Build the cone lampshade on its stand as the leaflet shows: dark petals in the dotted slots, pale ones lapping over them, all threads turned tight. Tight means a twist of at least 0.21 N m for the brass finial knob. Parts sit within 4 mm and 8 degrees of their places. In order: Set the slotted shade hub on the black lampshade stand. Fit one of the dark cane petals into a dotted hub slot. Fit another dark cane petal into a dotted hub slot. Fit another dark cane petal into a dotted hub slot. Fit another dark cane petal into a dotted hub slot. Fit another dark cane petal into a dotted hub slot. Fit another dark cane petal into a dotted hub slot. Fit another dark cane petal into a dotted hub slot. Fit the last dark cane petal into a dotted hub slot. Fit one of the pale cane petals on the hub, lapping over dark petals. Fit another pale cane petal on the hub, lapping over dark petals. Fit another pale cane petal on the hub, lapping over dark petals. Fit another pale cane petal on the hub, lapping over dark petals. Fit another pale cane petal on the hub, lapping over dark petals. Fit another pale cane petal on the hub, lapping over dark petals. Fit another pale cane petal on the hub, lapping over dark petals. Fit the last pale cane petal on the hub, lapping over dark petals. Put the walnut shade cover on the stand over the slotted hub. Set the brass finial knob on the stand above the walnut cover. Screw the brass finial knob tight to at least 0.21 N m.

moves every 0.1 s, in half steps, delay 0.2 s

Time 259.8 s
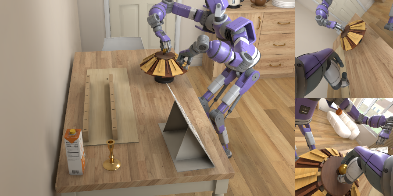C530 R531730813500600500581500442037t515520625i524573626m507573626r490540565e535678889 L551719714464592484541500409010t517471606i518435608m506456574r490459565e639706711

R498500498502386502500e496502396
R498500498502386502500e507484404
R499500496502388502500e518458413
R500500498501390504500e528434425
R498498498501390504500e534428441
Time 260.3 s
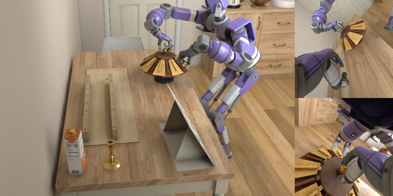C530 R531731813501600500591499542037t515520625i524573626m507573626r490540566e535676864 L551719714465592484541500409010t517471606i518435608m506456574r490459565e639706710

R498500500502386502500e532440457
R500500498502388500500
R500500498500390500500e512472500
R500500500500388500500
R502498500500390500500
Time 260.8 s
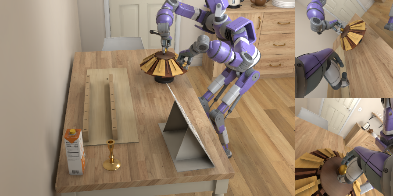C530 R531730812500600500521500598037t515520625i524573626m507573626r490540566e541664855 L552719714464592484541500409010t517471606i518435608m506456574r490459565e639706711

R502498498500390500500e504474542
R502500500500390500500
R502500500500390500500e490498574
R502500500500390500500
R502500502500400500500t500505500i500494500m499494500
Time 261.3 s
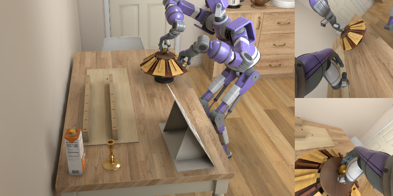C530 R531730812500600501419499559037t515520625i524573626m507573626r490540566e541658868 L552719714464592484541500409010t517471606i518435608m506456574r490459565e639706711

R502500502500418500500e491528582
R500500500500448500500t500505500i500494500m500495500
R498500500500488498500t500503499i500498499m500498499
R500500500500536498500t501511497i499495498m500495497r500500498
R500502498500582500500t501519494i499492497m500491496r500500497
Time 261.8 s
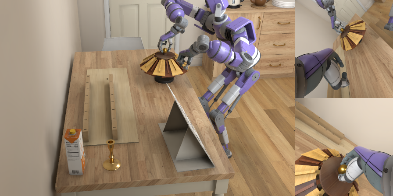C530 R532730812499600500400499491027t515525625i524567626m506567626r490540566e539662885 L551719714464592484541500409010t517471606i518435608m506456574r490459565e639706711

R498500498500610500500t502522493i498490497m500489496r500500497e506484400
R498500500500616500500t503522493m499489496r500500497
R498500500500618502500t504524492i498490497m499487495r500500497e509500420
R498500500502618500500r500500497e512500430
R498500502502618500500t503522493m500488496r500501497e516494443
